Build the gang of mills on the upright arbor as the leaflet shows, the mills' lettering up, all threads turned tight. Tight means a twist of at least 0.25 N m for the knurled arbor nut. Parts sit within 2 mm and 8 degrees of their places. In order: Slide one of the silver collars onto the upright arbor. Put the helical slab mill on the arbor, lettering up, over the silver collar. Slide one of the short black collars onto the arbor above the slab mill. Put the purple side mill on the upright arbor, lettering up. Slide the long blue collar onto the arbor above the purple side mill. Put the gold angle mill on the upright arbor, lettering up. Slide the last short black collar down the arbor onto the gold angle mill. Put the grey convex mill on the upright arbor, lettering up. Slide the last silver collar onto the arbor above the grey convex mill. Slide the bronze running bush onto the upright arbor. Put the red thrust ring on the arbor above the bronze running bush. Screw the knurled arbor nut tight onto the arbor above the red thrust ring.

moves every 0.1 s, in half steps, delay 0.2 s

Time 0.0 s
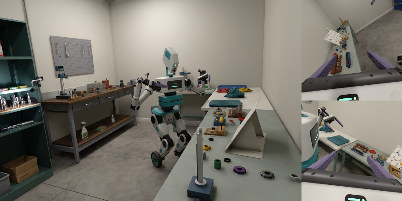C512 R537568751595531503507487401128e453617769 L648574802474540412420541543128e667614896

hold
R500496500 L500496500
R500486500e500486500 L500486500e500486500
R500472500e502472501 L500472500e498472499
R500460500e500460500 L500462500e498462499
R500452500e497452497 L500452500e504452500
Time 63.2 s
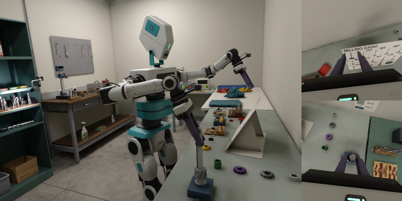C512 R543589434539591483461499408033e449539475 L668560579540588474444500417048e622534660

R500564500
R500568500
R500566500
R500554500
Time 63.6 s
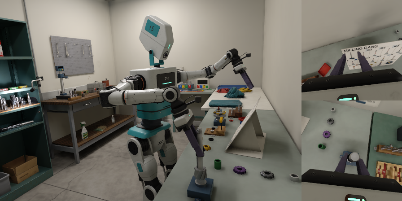C512 R543601434539591483461500408033e448542475 L668559578540588474444500417048e622534660

R500540500
R500528500
R500518500
R500510500
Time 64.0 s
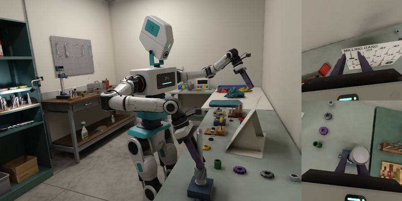C512 R543612434539591483461500408033e448546475 L668559578540588474444500417048e622534660

hold
hold
R500502500501500501515
hold
hold
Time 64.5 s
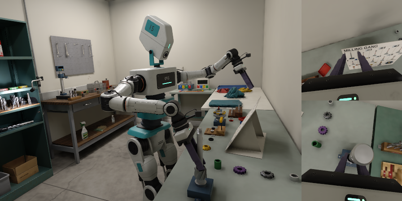C512 R543614434539590483461500408033e448546475 L668559579540588474444500417048e622534660

R500502500500500500500
R500502500
hold
R500496500
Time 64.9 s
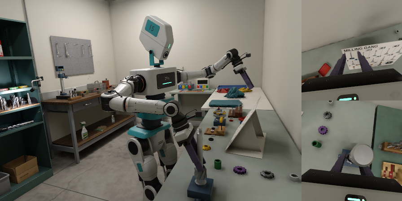C512 R543614434539591483461500408048e448546475 L668560578539588474444500417048e622534660

R500474500
R500448500
R500422500
R500406500
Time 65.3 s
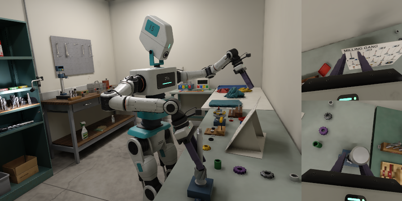C512 R543610434539591483461500408048e448546475 L668560578540588474444500417048e622534660

R500400500
R500398500
R500396500e514466494
R506400503500500500526e520462497
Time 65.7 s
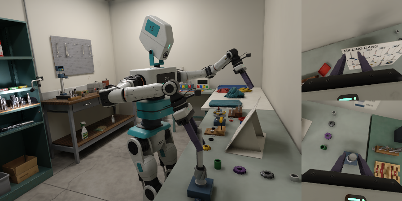C512 R543590434539590483460500408048e448541475 L668559578540588474444500417048e622534660

R530418518500496500500
R556440534500492500500
R576466545500490500500
R586486549500490500500
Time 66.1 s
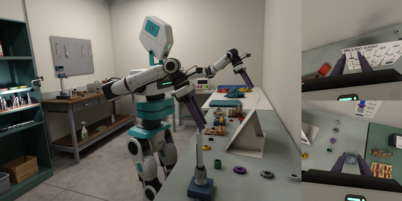C512 R547570436540590484463500407048e453534474 L668559579540588474444500417048e622534660

R591496552499488499500
R590502554499488499500
R584520551500488497500
R576540545500488497500
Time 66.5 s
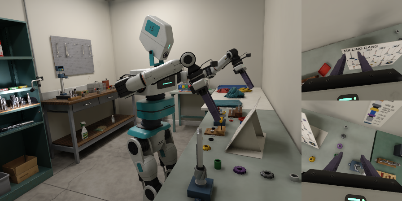C512 R566566447541590487471499404074e468531473 L668559578540588474445500417048e622534660

R559566534500488497500
R544586526499488499500
R537594522500488500500
R539594523500488497500
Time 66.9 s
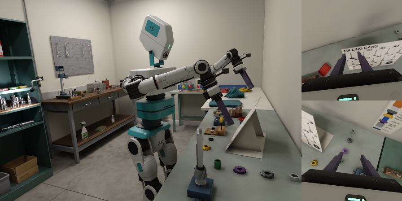C512 R581578456543590491479500402074e480534474 L668560578540588474444500417048e622534660

R539594523500488497500
R537592522500488497500
R537592522500488497500
R536594523499488499500
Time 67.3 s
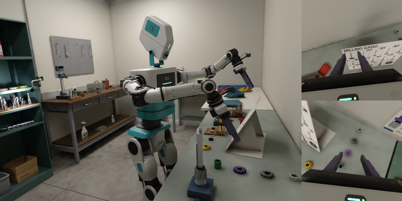C512 R590598462544590495489500401074e485544475 L668559578540588474444500417048e622534660

R536590523499490499500
R531582519501492499500
R519568512500494500500
R507550504
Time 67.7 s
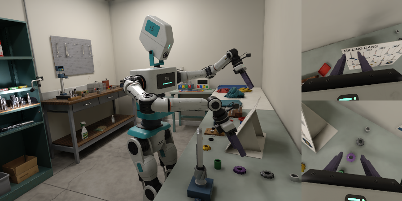C512 R598619467545589499497500400074e492553479 L668560578540588474445500417048e622534660

R501526501
hold
hold
hold
